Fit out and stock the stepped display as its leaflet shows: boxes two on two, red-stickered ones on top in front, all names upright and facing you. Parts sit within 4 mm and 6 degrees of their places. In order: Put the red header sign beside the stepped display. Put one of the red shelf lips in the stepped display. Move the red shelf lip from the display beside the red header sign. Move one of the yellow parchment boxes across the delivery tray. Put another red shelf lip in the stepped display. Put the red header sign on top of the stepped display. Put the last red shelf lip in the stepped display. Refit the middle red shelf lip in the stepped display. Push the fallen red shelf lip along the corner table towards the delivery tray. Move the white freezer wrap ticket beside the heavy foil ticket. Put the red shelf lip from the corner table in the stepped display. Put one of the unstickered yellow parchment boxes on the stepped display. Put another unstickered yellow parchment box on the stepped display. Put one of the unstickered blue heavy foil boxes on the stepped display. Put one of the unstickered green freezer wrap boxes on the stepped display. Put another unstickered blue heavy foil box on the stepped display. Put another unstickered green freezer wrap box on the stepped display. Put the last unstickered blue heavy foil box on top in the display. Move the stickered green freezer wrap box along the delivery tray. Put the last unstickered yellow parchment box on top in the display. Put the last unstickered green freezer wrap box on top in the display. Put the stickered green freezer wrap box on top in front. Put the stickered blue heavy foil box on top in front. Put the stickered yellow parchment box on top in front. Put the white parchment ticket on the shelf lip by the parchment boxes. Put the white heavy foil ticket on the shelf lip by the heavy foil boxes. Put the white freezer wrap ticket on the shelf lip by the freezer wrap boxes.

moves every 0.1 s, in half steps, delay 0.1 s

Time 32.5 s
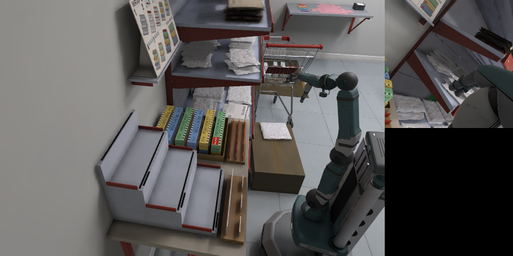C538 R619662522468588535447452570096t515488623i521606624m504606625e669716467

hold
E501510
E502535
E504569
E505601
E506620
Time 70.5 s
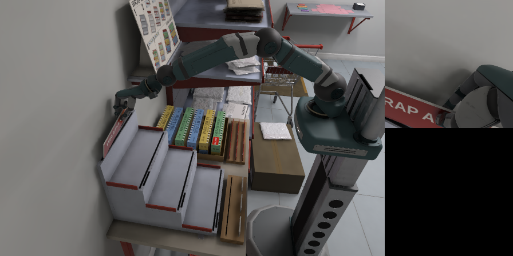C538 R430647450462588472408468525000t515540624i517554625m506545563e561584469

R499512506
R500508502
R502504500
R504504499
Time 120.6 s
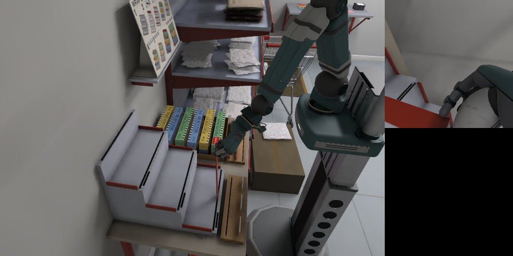C538 R519669424435571527470509405026t517504625i520546615m507544574e599550459

hold
hold
hold
R503498508497500507500
R509496517494502513500
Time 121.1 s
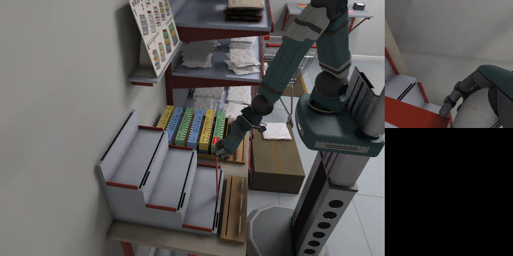C538 R519669424435571527470509405026t517504625i520546615m507544574e599550459

R512496522495502515500
R511496526497502515500
R507498529501502514500
R505498530501502514500
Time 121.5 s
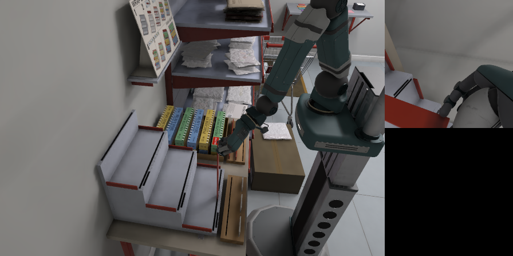C538 R521668429428565526469503405026t517504625i520546615m507544574e598550460

R505500530503502514500
R503500530503502514500
R502500522
hold
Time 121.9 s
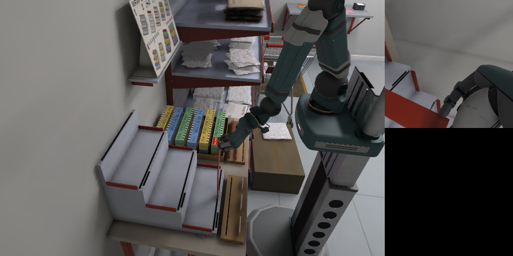C538 R522667434423558526468500405026t519504625i520546615m507544574e597551460

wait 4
R497500507502502500500
R497500509
hold
hold
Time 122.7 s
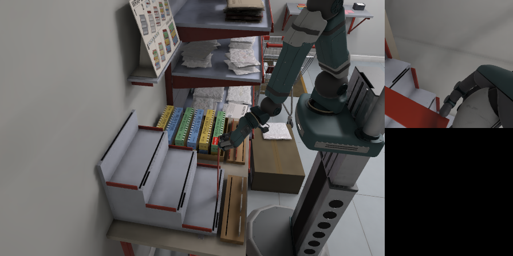C538 R522667434423557527468501405026t519504625i520546615m507544574e597550460

hold
R500494498501502496500
R503488493499502494500
R501482494499502494500
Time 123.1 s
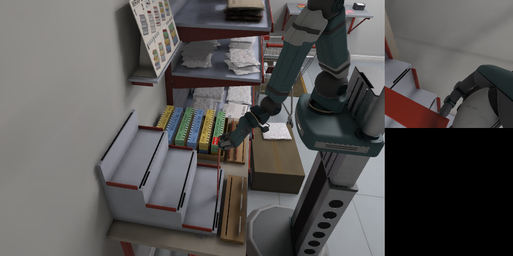C538 R522667434424559526468501405026t519504625i520546615m507544574e598550461

R500478498
R498476498
R500476498
R500478498500502498500
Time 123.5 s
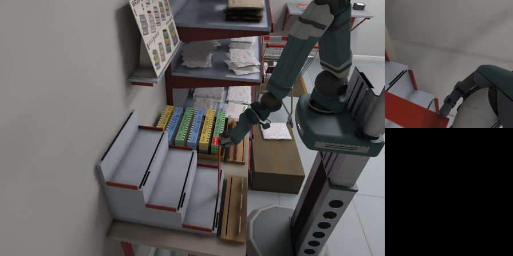C538 R522662433425561526468501405025t518505625i520547615m507544574e603547463

R500480498
hold
R500494500500500500500
hold
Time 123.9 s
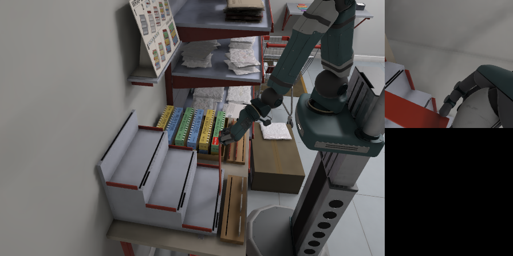C538 R522659433426561526467501405025t518505625i520547615m507544574e606546464

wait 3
R500500500
R502500498
hold
hold
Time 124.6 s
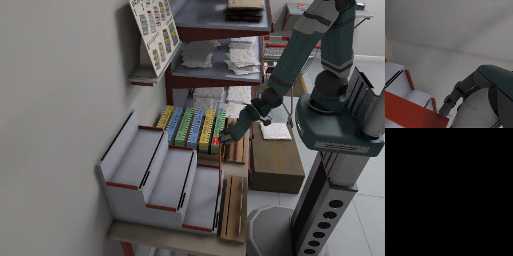C538 R522659432426561526468501405025t518505625i520547615m507544574e606546464

R500500500
hold
B502500500
B507500500
B510500500
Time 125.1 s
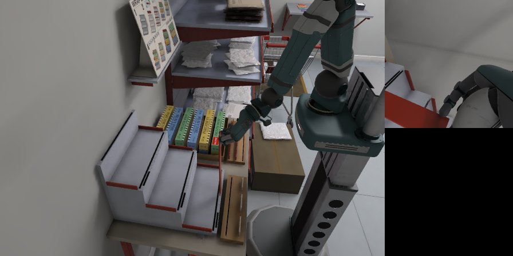C538 R522659432425561526468501405025t518505625i520547615m507544574e605546464

B508500500
hold
hold
hold
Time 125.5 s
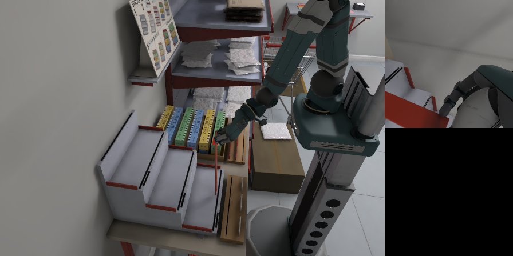C538 R519659433426562526467501405025t518505625i520547615m507544574e603546465

hold
hold
R500486500
R500470500
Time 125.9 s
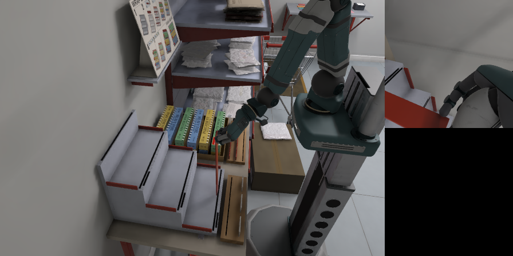C538 R519659433426562526467501405025t518505625i520547615m507544574e604546465

R498456500
R494446501
R488432502502500502500
R482422503504500501500
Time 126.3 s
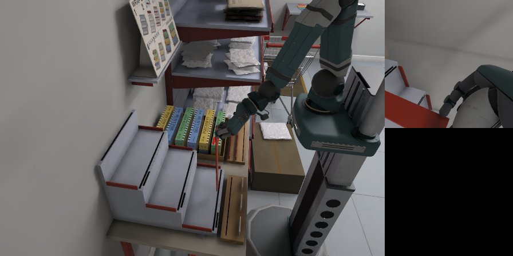C538 R518650433425561526467501405025t518505625i520547615m507544574e614543469

R476416504505500503500
R470414503507500503500
R462416505507500503500
R456418506509500504500
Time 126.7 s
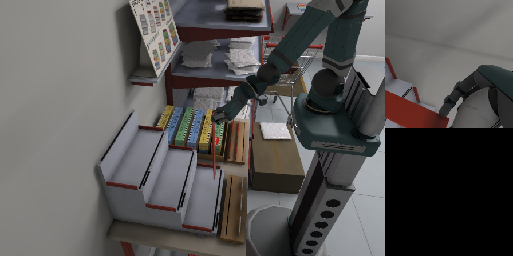C538 R513632433424559528468504405025t518505625i520547615m507544574e623541474

R450422507509500504500
R447426508511500506500
R441430509511498506500
R435434510513498506500
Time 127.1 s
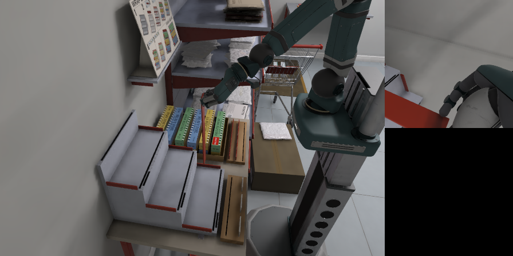C538 R503616435422554532468509406025t518505625i520547615m507544574e623541474

R431440513514498508500
R427446513514498508500
R423450514514498508500
R419456515516498507500
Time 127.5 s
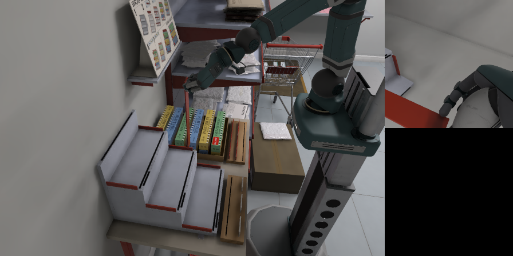C538 R488604437419547536469517407025t518505625i520547615m507544574e615542472

R418462517516498507500
R416468519516498507500
R414472520518498507500
R414478520518496507500
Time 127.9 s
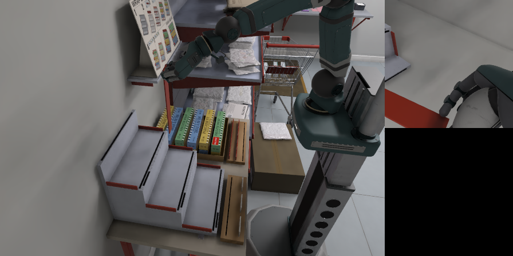C538 R471596441417540539469526409025t518505625i520547615m507544574e602546469

R416486519518496507500
R420490519518496507500
R428494519515498505500
R440498517511498504500
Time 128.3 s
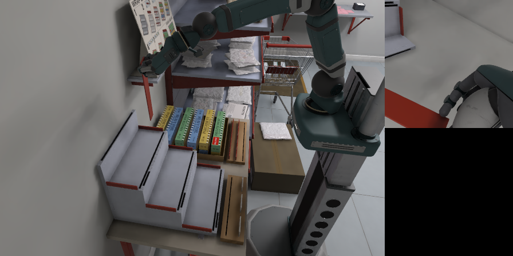C538 R453593444415531541471537412025t518505625i520547615m507544574e589552467

R454500515509498504500
R467500510509498504500
R483500507
R494498503
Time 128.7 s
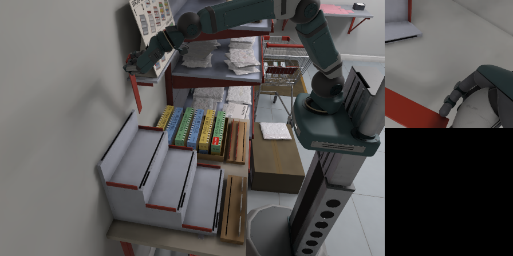C538 R444592447413527542471542414025t519505625i520547615m507544574e583556467

hold
hold
hold
hold
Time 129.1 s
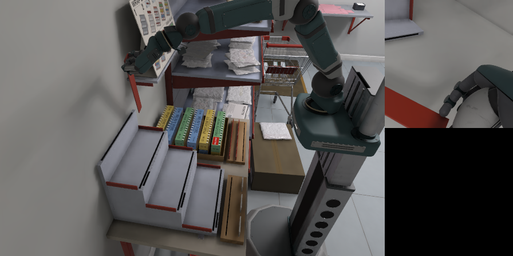C538 R444592447413526542471541414025t519505625i520547615m507544574e582556467

R500500500
hold
hold
R492496499
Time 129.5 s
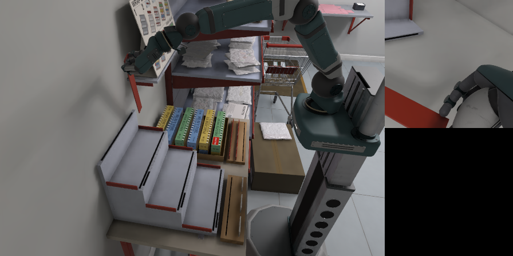C538 R444592447413526542471541414025t519505625i520547615m507544574e582556467

R482490501
R472488501498502500500
R465488500498502502500
R462490501498502502500
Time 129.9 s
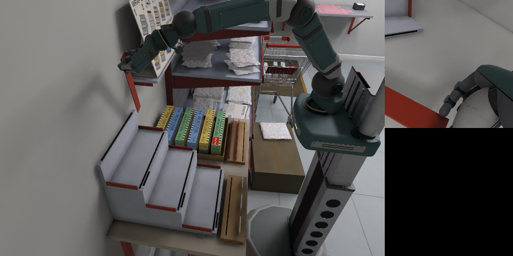C538 R440591447414527543470541414025t519505625i520547615m507544574e578559466

R460492503498502502500
R460494503499502504500
R460496501
R462496501498502502500
